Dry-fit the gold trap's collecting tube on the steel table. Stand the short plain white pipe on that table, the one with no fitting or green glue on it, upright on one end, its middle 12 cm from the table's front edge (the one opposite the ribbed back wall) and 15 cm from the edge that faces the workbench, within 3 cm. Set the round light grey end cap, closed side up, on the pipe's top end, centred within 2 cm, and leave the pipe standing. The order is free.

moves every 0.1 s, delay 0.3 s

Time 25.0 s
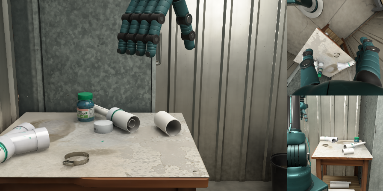C513 R511510411500600500430500429126t500424645i535574647m512574647r488574647l465574647

hold
R501504507500501500500t500503500i500496500m500496500r500496500l500496500
R502510519500503501500t500507500i500493500m500493500r500493500l500493500
R503515529501505501500t500510500i500490500m500490500r500490500l500490500
R503518535501506501500t500510500i500490500m500490500r500490500l500490500
R504521541501507502500t500509499i500489499m500489499r500489499l500489499
R505523547501508502500t500508499i500489499m500489499r500489499l500489499
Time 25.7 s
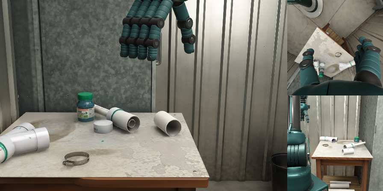C513 R511513416499600500428499431121t500429645i535568647m512568647r488568647l465568647

R505525549502508502500t500507500i500489500m500489500r500489500l500489500
R505526550503508503500t500506499i500496500m500496500r500496500l500496500
R505526550504507503500t500507499i500496500m500496500r500496500l500496500
R505526551504508503500t500508499
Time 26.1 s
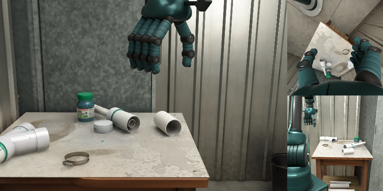C513 R513522434497600501421499439098t500438645i535555646m512555646r488555646l465555646

R505526550504508502500t500502500i500497500m500497500r500497500l500497500
R505527551504507502500t500514501i500492500m500492500r500492500l500492500
R505527550505506503500t500501500i500499500m500499500r500499500l500499500
R505526551505506503500t500502500
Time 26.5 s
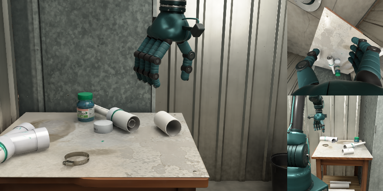C513 R515532453494600506415498447088t500444645i535550646m512550646r488550646l465550646

R505525550505506502500t500499499
R505526550506506502500
R505526549507505502500
R505526548507505502500
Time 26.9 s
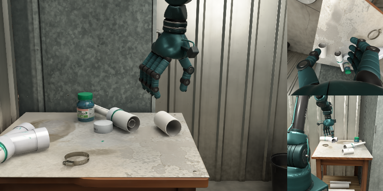C513 R518545478491599513410498457081t500448645i535548646m512548646r488548646l465548646

R504523543506504502500
R503520537505503501500
R503516531504502501500
R502513526504502501500
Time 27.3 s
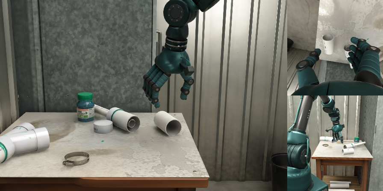C513 R520555497491597522407499464082t500449644i535548646m512548646r488548646l465548646

R501509518
R500504507
R500501501501500500500
hold
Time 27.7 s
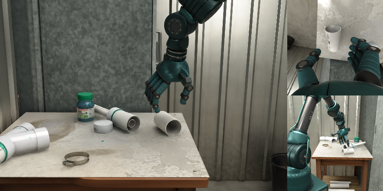C513 R521563512490595528405500468082t500449644i535548646m512548646r488548646l465548646

hold
R500501500
R500508501
R500516503
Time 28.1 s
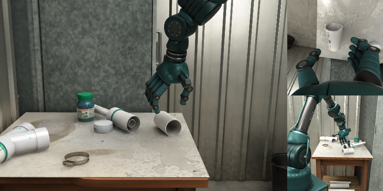C513 R522563513490595529405500468082t500449644i535548646m512548646r488548646l465548646

R500523504
R501526504500499500500t500503500i500498500m500498500r500498500l500498500
R501525502t500507500i500494500m500494500r500494500l500494500
R500521501t500510500i500491500m500491500r500491500l500491500
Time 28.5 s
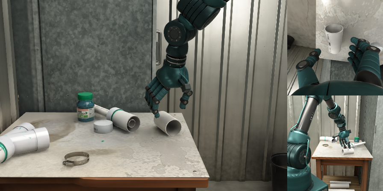C513 R521568514490595529405500468082t500449644i535548646m512548646r488548646l465548646

R500518500t500511500i500489500m500489500r500489500l500489500
R500514500t500509500i500488500m500488500r500488500l500488500
R500508500t500507500i500489500m500489500r500489500l500489500
Rt500508500i500495500m500495500r500495500l500495500
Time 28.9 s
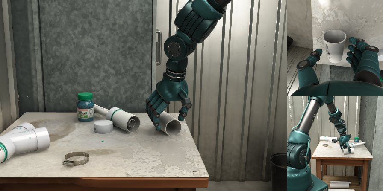C513 R522578515490595529406501467070t500454644i535542646m512542646r488542646l465542646

Rt500505500i500495500m500495500r500495500l500495500
R500500500t500501500i500500501m500500501r500499500l500500501
Rt500505499i500498500m500497500r500497500l500498500
Rt500511498i500497499m500495499r500495499l500496499
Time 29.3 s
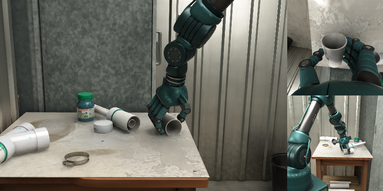C513 R522581515490595529406500467053t500461644i535532646m512532646r488532646l465532646

Rt500515497i500495499m500493499r500494499l500494499
Rr500494499
Rt500516497i500494499m500492499r500492499l500493499
hold
R500498500500501501500
R500488500499502504500
R500477499497503507500
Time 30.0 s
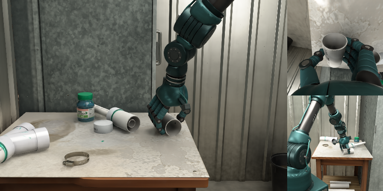C513 R522581515490595529406500467050t500463644i535530646m512531647r488532646l465531647

R500470494492505512500
R498469488488508515500
R497477483483509515500
R495487478479510514500
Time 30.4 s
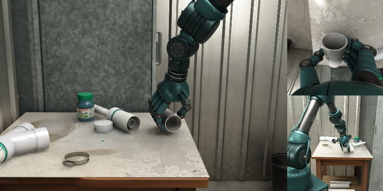C513 R522576515486595528405495469050t500463644i535529646m512531647r488531647l465530647

R495494476477510512500
R495497475475510511500
R494498476474510510500
R494498476474510508500
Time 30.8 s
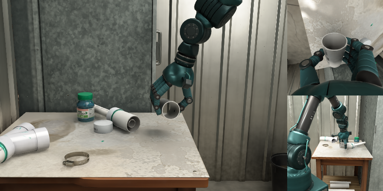C513 R520566507468594509406469486050t500463644i535529646m512531647r488531647l465530647

R494498476473509507500
R495499477472508506500
R495500478472507504500
R495499478472507503500
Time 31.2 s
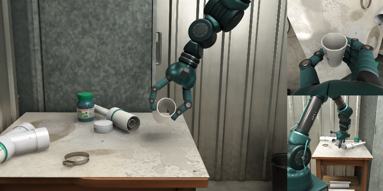C513 R517565496454587482411456515050t500463644i535529646m512531647r488531647l465530647

R494499478471506502500
R495500479471505501500
R495502481472504501500
R495504482472503500500
